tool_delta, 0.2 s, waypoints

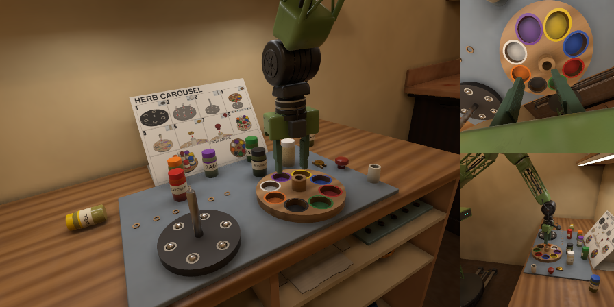R 117 277 524, 0 100 -1, 98 0 18, 51. Base. Camera 372, -4 39 92, 99 11 0

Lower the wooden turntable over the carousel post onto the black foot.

R510524510500501485501 B500501500
